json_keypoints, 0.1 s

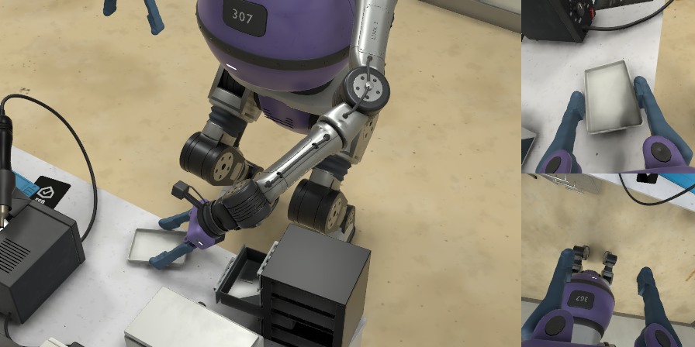R 478 -46 323, 0 0 -100, 0 -100 0, 100. L 713 164 22, 33 -70 -63, -90 -43 1, 79. Camera 1505 889 1312, -58 -37 -72, -53 85 -1
{"right": {"points": [478.5, -46.2, 442.6, 478.5, 13.8, 322.6, 478.5, -106.2, 322.6]}, "left": {"points": [673.1, 248.5, 97.1, 668.8, 142.6, 22.3, 757.8, 185.5, 21.7]}}

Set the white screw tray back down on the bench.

{"right": {"points": [478.6, -46.3, 442.6, 478.6, 13.7, 322.6, 478.6, -106.3, 322.6]}, "left": {"points": [673.3, 248.2, 95.5, 671.2, 143.4, 20.5, 755.9, 184.2, 20.0]}}
